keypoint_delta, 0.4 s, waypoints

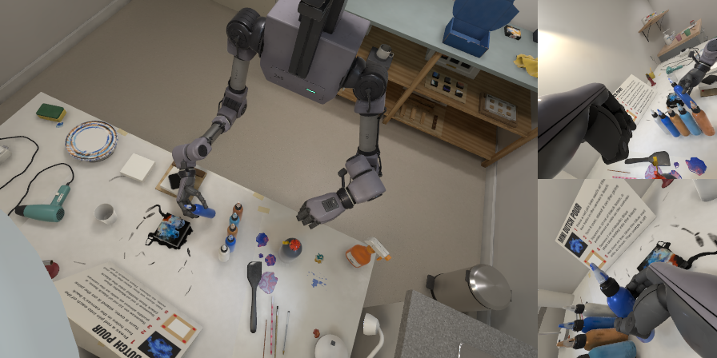R -113 1043 389, 73 21 -65, -66 47 -58, 34, tips 15 20 124, 22 67 125, 5 70 125, -13 69 122, -32 64 109. L 219 830 306, -35 93 -14, 87 38 33, 0, tips 21 -44 80, 20 -47 125, 5 -44 74, -11 -40 66, -27 -38 60. Base. Camera 1914, 13 88 46, 99 -14 0

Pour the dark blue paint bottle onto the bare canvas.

R496509593470477460498485495t500509499i500496499m500497499r500498499l500500500 L500500500500500500500500500t500500500i500500500m500500500r500500500l500500500 B500500500
